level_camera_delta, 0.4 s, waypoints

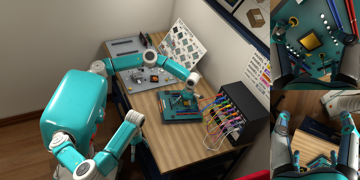R 47 1085 633, 0 100 -1, -3 1 100, 126, tips 0 -73 123, 72 0 123, 0 72 123, -72 0 123. L 395 1281 1083, -4 100 -1, 30 1 -95, 92, tips 0 52 123, 76 0 121, 0 -53 123, -75 0 122. Base. Camera 1326, 4 73 68, 100 -5 0

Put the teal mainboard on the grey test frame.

R500500500r500500500 L499499500500500500497t500501500i500500500m500499500r500500500 B500500500
